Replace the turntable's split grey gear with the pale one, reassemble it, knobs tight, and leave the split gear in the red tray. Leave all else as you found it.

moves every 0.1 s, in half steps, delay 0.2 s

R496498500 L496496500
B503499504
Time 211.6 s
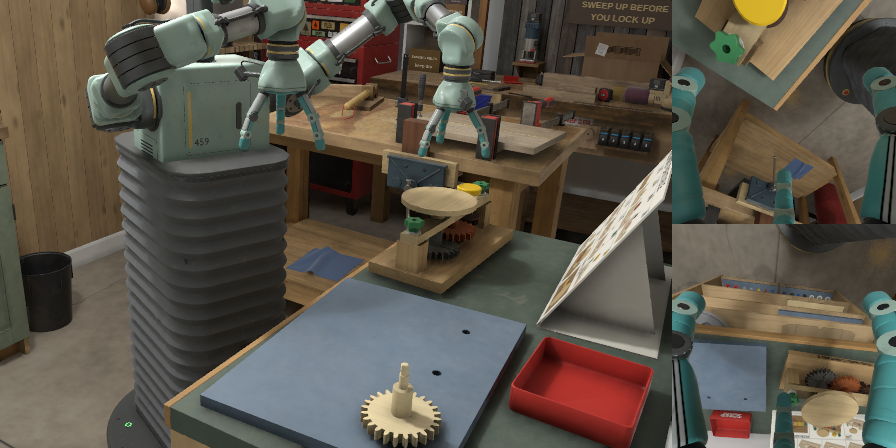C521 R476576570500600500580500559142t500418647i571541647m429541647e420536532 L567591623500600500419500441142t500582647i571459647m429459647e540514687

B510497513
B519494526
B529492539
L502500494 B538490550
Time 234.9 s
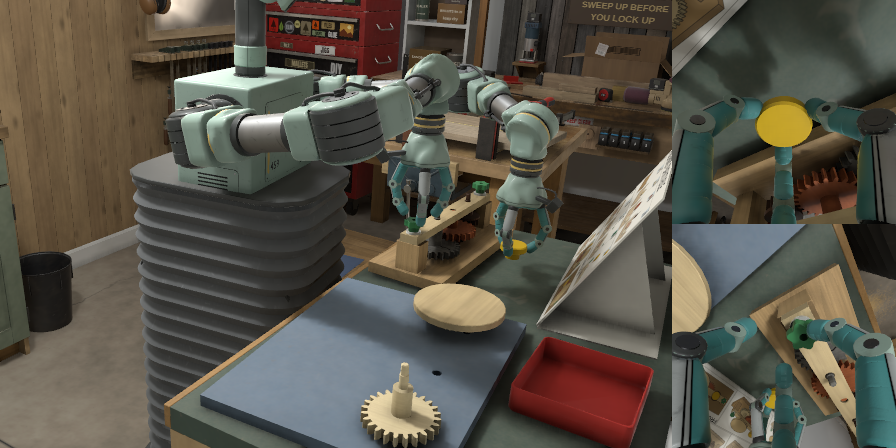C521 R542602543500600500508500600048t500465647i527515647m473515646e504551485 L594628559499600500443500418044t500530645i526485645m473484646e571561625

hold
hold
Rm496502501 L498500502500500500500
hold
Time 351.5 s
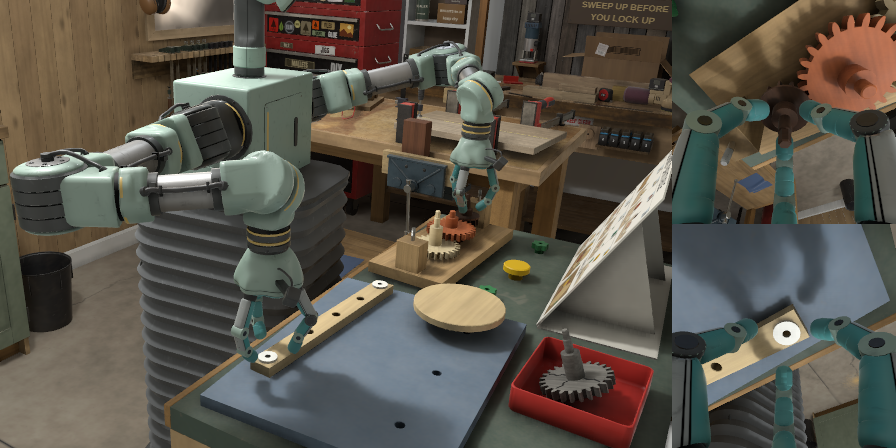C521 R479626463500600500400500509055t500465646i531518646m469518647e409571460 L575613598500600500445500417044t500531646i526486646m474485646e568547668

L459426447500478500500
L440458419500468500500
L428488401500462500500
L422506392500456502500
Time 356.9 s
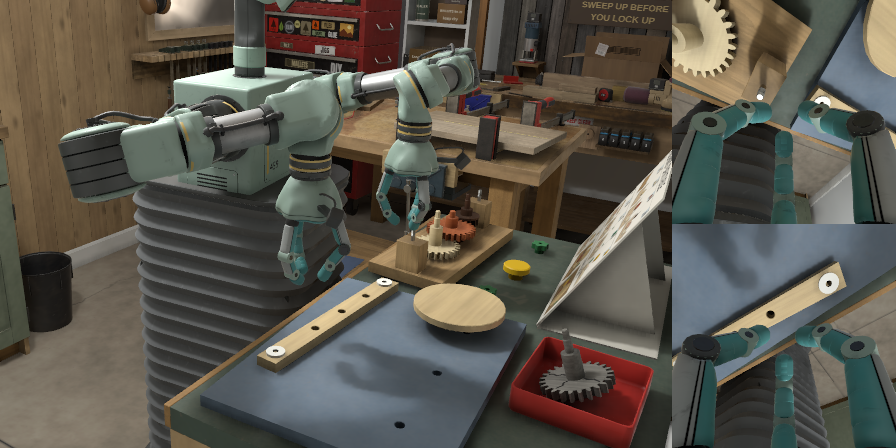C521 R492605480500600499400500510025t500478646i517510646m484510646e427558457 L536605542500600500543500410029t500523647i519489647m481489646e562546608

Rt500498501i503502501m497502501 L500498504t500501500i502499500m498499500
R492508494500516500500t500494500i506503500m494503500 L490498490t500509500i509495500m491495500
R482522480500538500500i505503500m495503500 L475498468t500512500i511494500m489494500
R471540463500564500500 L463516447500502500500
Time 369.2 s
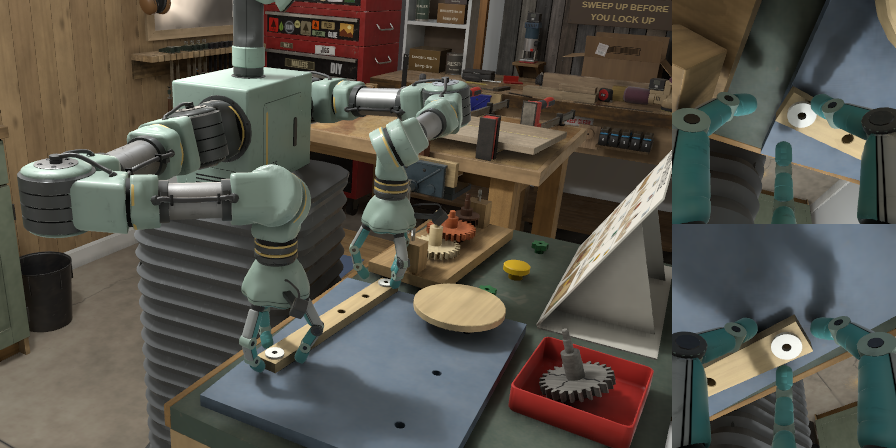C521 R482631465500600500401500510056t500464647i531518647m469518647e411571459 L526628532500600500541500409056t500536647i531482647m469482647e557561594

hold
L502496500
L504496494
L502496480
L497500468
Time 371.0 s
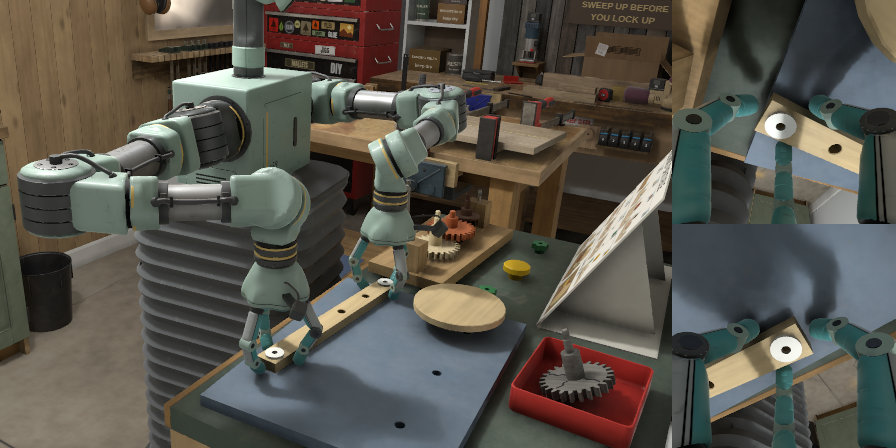C521 R482632465501600500401501510042t500471647i526515647m475515647e411571459 L526632527500600500541500409043t500529647i526485647m475485647e555564591

Rt500508496i490494495m511493495 Lt500495497i492505496m509506495
Rt500511497i488493495m513492495 Lt500494497
R500494504 L498494502i493504497
R500488504t500509497 L498488502t500493498i492504497
R500482504500500502500 L498482502t500492497i491504496m509506496
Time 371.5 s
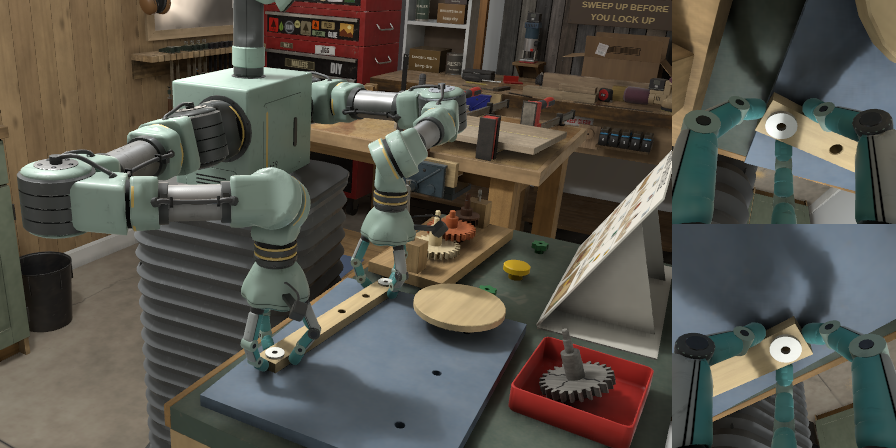C521 R482632465500600500401500510038t500473646i523513646m477514646e411571459 L526632527500600500541500409038t500528646i523487646m477486646e555564591

R500478504 L498480502t500491497i490505496m510507496
R500480502 L498482502i489506496m510508496
L498486502
hold
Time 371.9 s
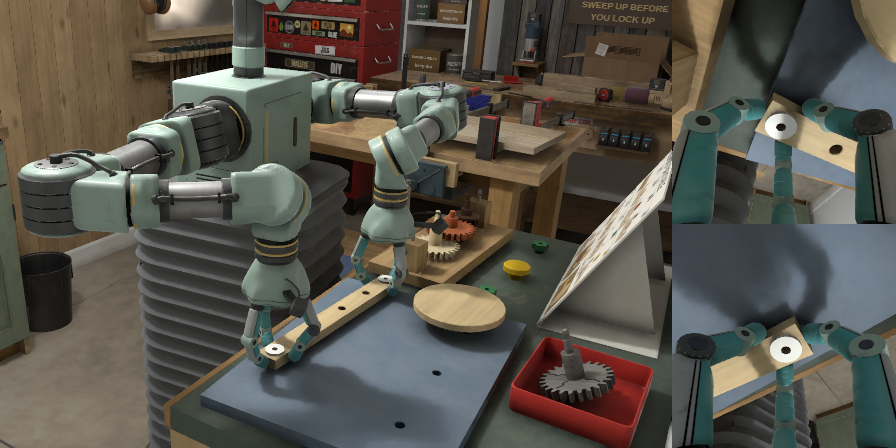C521 R482630465500600500401500510038t500473646i523514646m477514646e412571459 L526630527500600500541500409038t500527646i523487646m477486646e555562591

hold
hold
hold
R500472506 L500472504
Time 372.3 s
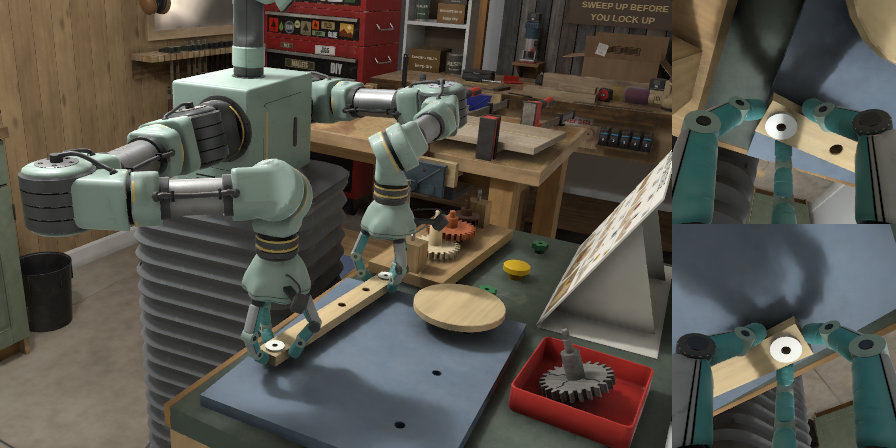C521 R482629465500600500401500510038t500473646i523513646m477514646e412571459 L526629527500600500541500409038t500527646i523487646m477486646e555562591

R502444510500500498500m510491496 L502446508e500474506
R512418522 L512418522
R523404540 L521404540m510509496
R537398557e558460487 L535400557
R547404573e576448486 L545404573
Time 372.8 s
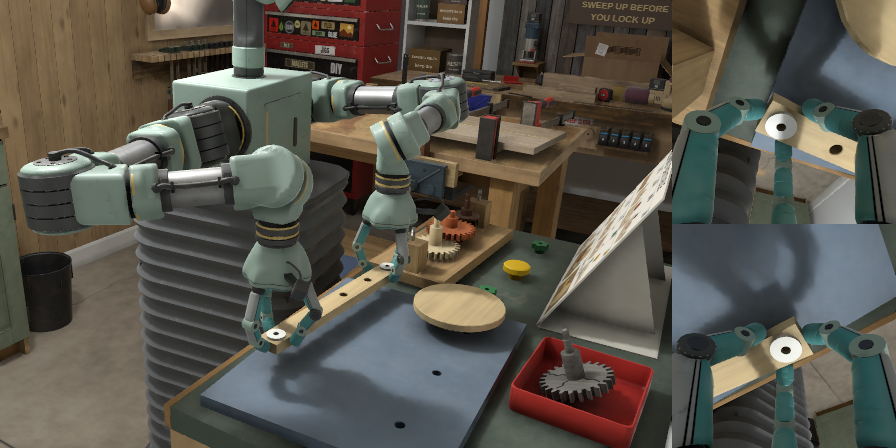C521 R483621466501600500401501510038t500473646i523513646m477514646e414569459 L527621528500600500541500409038t500527646i523487646m477486646e556555594

R558426589500498502500 L556426589500498500500
R564450601 L564450601
R570470609 L568472609
R572482611 L572482611
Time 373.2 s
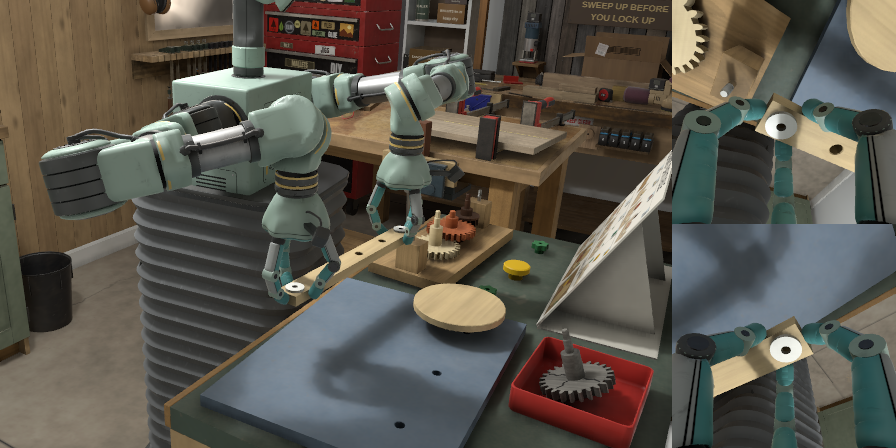C521 R491607477500600500400500510038t500473646i523513646m477514646e427561456 L535607539500600500542499409038t500527646i523487646m477486646e562547608

R574488613 L572490613
R574492613 L572492613m509510495
R574494613 L572494615
R574496613 L572496615
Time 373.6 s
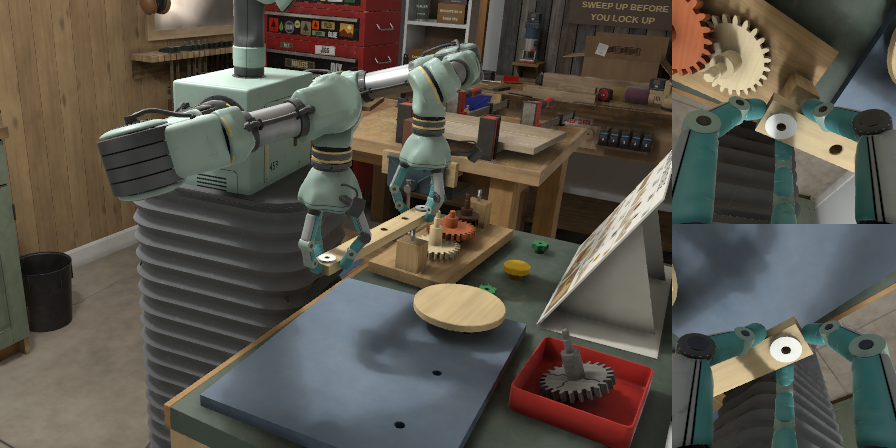C521 R503604495500600500400500509038t500473646i523514646m477514646e448555457 L547605557500600500542499409038t500527646i523487646m477486646e568545627

R574496615 L572498615
R574496615e637484549 L572498615
R574496613 L572498615
R574496613 L572498615
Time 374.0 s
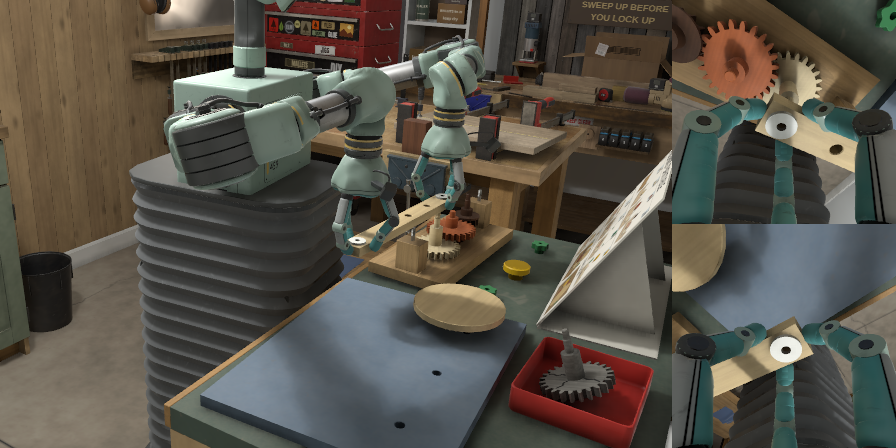C521 R515604512500600500400500509038t500473646i523514646m477514646e470552463 L559604574500600500542499409038t500528646i523487646m477486646e570545647

R574498613 L572498613
R574498613 L572498613
R572498611 L570498611
R568498605 L566500605
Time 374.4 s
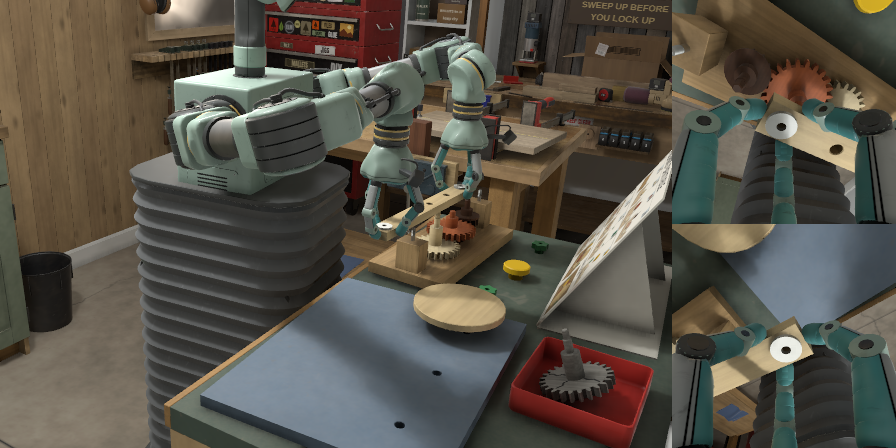C521 R527604530499600500400499509038t500473646i523514646m477514646e491550474 L571604592500600499542499409038t500528646i523487646m477487646e568546665

R556504587 L554504587
R541508563i489494496m509490495 L539508565
R523508536502498498500 L521508538
L508504516
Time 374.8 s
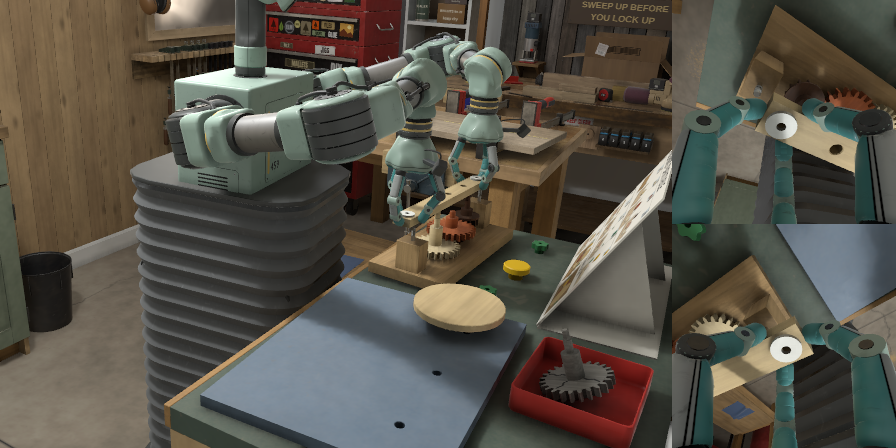C521 R538604546499600500400499509038t500473646i523514646m477514646e505550486 L582605608500600499542499409038t500528646i523487646m477486646e565547678

R502500502 L500500504500498500500m508511495
R500498498500500498500
hold
L496498500500500500500
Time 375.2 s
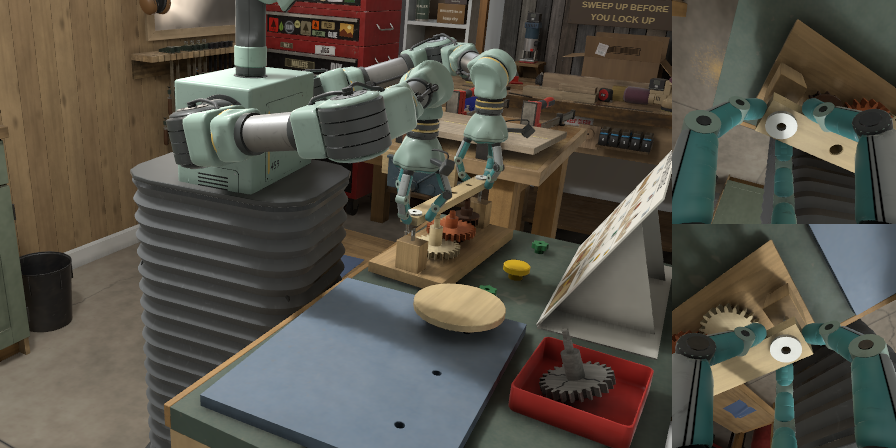C521 R540605549500600500400500509038t500473646i523514646m477514646e506551488 L584606612500600500542500409038t500528646i523487646m477487646e564548680

R498498496 L496500498
R500502492 L496504494
R500506490 L496508492
R500510492 L496510494
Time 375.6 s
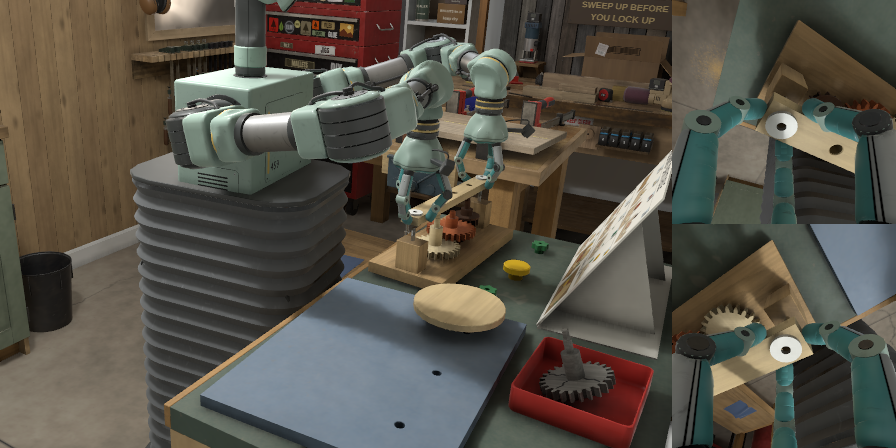C521 R540605550500600500400500509038t500473646i523514646m477514646e506551488 L584606612500600499542499409038t500528646i523487646m477487646e564548680

R498512494 L496512496
R498512496 L494512498
R498512498 L494514498
R498512498 L494514498
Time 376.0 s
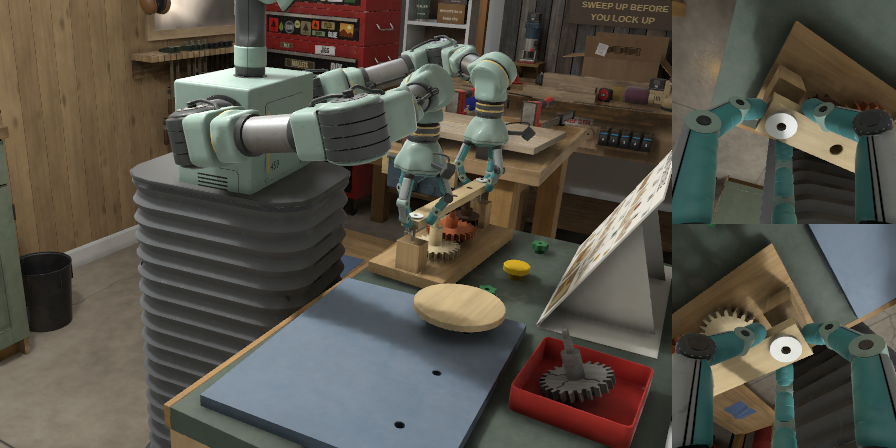C521 R541607549500600500400500509038t500473646i523514646m477514646e506552488 L584608611500600499542499409038t500528646i523487646m477487646e565549679

R498512496 L496514498t500490496m507511496
R498512496 L496512498
R498512496 L496512498
R498512498 L494514498
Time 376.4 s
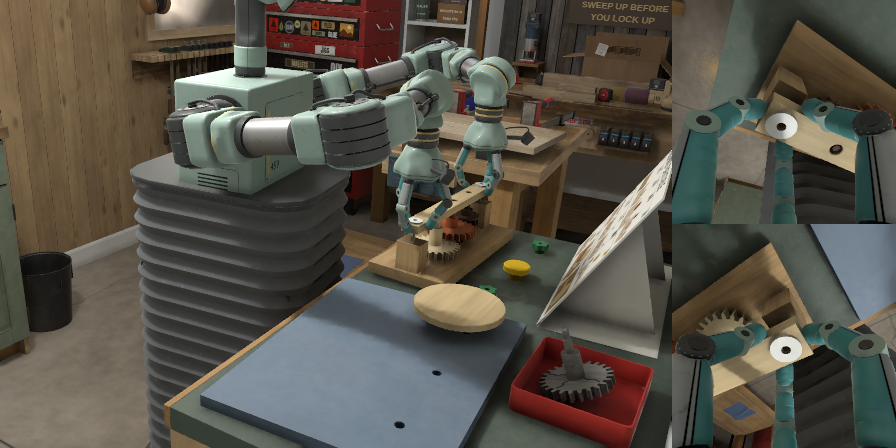C521 R541610549500600500400500509038t500473646i523514646m477514646e507554487 L584610611500600499542499409037t500527646i523487646m477487646e565550679

R498512498 L494514498
R498512498 L494514498
R498512498 L494514498
R498512496 L496514498
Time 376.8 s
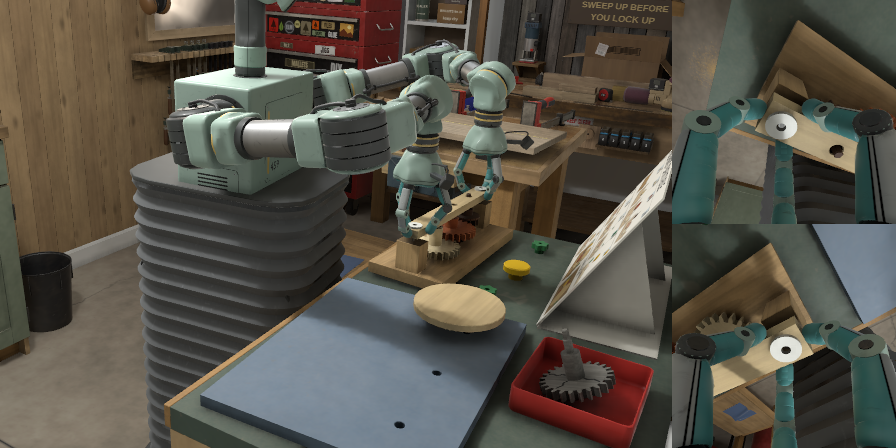C521 R541612549500600500400500509038t500473646i523514646m477514646e507556487 L584613611500600500542499409037t500527646i523487646m477487646e565552679

R498510496 L496512498
R498506496
hold
hold
